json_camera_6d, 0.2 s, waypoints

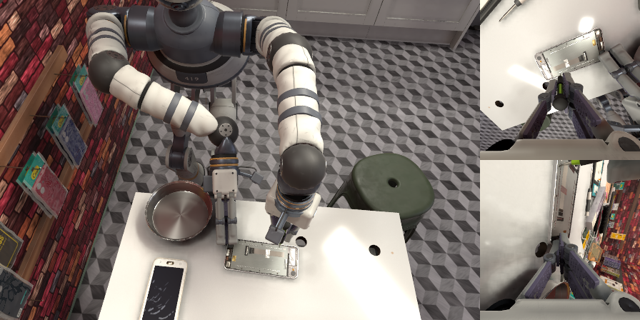R -29 168 769, 4 100 -4, 5 -4 -100, 0. L 89 146 711, -2 59 81, -88 -40 27, 10. Camera 745, 2 -59 -81
{"right": {"position": [-0.029, 0.168, 0.769], "rotation": [0.998, -0.035, 0.052, 0.051, -0.038, -0.998], "gripper": 0.000}, "left": {"position": [0.089, 0.146, 0.711], "rotation": [-0.480, 0.703, -0.524, -0.877, -0.398, 0.268], "gripper": 0.010}}

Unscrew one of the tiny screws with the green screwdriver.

{"right": {"position": [-0.029, 0.170, 0.772], "rotation": [0.998, -0.034, 0.054, 0.053, -0.030, -0.998], "gripper": 0.000}, "left": {"position": [0.089, 0.145, 0.710], "rotation": [-0.502, 0.693, -0.517, -0.864, -0.416, 0.282], "gripper": 0.000}}
